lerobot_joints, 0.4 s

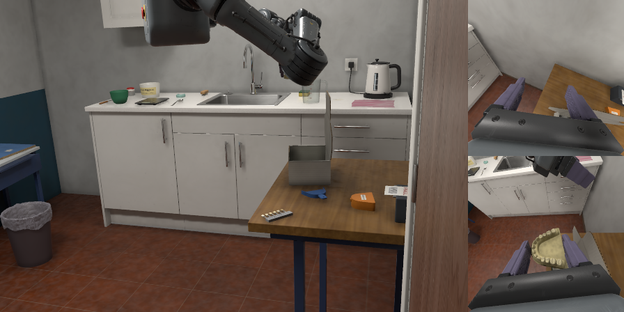R joints 47 22 -60 114 -57 -32 -106, 424 118 386, 26 72 -64, 94 -33 0, 63. L joints 64 66 -76 115 -33 -34 -80, 594 257 399, 76 -20 -62, -25 -97 0, 81. Torso joints 678. Base. Camera -158 -1503 572, 20 94 -28, 97 -22 -5
{"right_j1.pos": 47.2, "right_j2.pos": 22.4, "right_j3.pos": -60.0, "right_j4.pos": 113.6, "right_j5.pos": -56.8, "right_j6.pos": -32.0, "right_j7.pos": -105.9, "right_grip.pos": 67, "left_j1.pos": 63.8, "left_j2.pos": 65.8, "left_j3.pos": -75.7, "left_j4.pos": 115.0, "left_j5.pos": -32.7, "left_j6.pos": -33.8, "left_j7.pos": -80.1, "left_grip.pos": 86, "t1.pos": 677.6, "forward.pos": 0.0, "left.pos": 0.0, "turn_left.pos": 0.0}

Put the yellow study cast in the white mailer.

{"right_j1.pos": 42.7, "right_j2.pos": 23.3, "right_j3.pos": -62.8, "right_j4.pos": 107.9, "right_j5.pos": -47.9, "right_j6.pos": -30.5, "right_j7.pos": -117.0, "right_grip.pos": 56, "left_j1.pos": 63.8, "left_j2.pos": 65.8, "left_j3.pos": -75.7, "left_j4.pos": 115.0, "left_j5.pos": -32.7, "left_j6.pos": -33.8, "left_j7.pos": -80.1, "left_grip.pos": 86, "t1.pos": 677.5, "forward.pos": 0.0, "left.pos": 0.0, "turn_left.pos": 0.0}
